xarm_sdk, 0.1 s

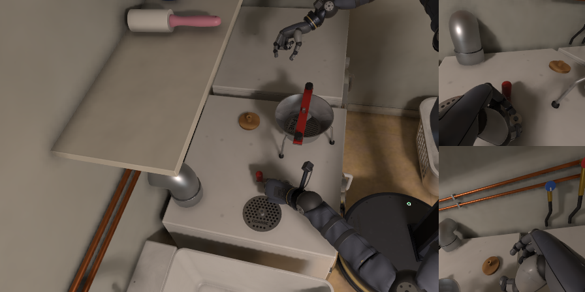R 537 -411 1054, 28 74 -61, 94 -35 0, 27, tips 15 18 124, 15 75 125, 7 43 74, -10 40 66, -21 39 59. L 564 20 872, -11 -61 -78, -98 18 0, 8, tips 15 -29 124, 16 -61 126, 6 -44 73, -10 -40 65, -22 -39 59. Base. Camera 591 599 1915, 15 -57 -81, -99 -7 -13
right.set_servo_cartesian([536.8, -411.4, 1054.3, -180.0, -52.2, 69.3])
right.set_gripper_position(235)
right.move_thumb(14.7, 17.7, 123.9)
right.move_index(14.9, 75.2, 125.3)
right.move_middle(6.5, 43.4, 74.1)
right.move_ring(-9.6, 39.9, 65.6)
right.move_little(-21.5, 39.3, 59.3)
left.set_servo_cartesian([563.8, 20.1, 872.0, 180.0, -38.5, -100.4])
left.set_gripper_position(74)
left.move_thumb(15.2, -29.0, 124.3)
left.move_index(15.5, -60.8, 125.5)
left.move_middle(6.1, -43.8, 73.1)
left.move_ring(-9.8, -40.4, 64.9)
left.move_little(-21.6, -39.2, 58.9)
base.move(0.0, 0.0, 0.0)

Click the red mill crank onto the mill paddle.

right.set_servo_cartesian([536.6, -411.4, 1054.6, -180.0, -52.2, 69.4])
right.set_gripper_position(237)
right.move_thumb(14.6, 17.8, 123.9)
right.move_index(14.8, 75.5, 125.1)
right.move_middle(6.5, 43.7, 73.7)
right.move_ring(-9.6, 39.8, 65.6)
right.move_little(-21.1, 39.1, 58.9)
left.set_servo_cartesian([565.3, 20.1, 897.0, 180.1, -38.6, -100.6])
left.set_gripper_position(0)
left.move_thumb(15.8, -35.4, 122.8)
left.move_index(16.6, -55.3, 123.5)
left.move_middle(6.1, -43.7, 70.2)
left.move_ring(-9.8, -40.2, 61.9)
left.move_little(-20.5, -40.0, 55.9)
